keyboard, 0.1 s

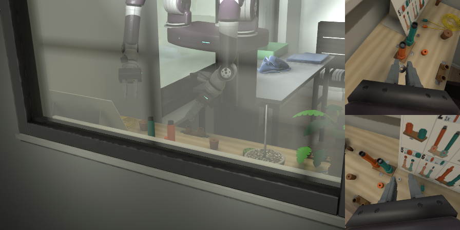R -195 563 1786, 1 78 -62, -100 0 -1, 32. L 50 592 1622, -62 78 9, 21 6 98, 21. Base. Camera 766, -1 34 94, 100 3 0

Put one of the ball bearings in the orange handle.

L> a13 r3 w4 i1 q3 j1 x6
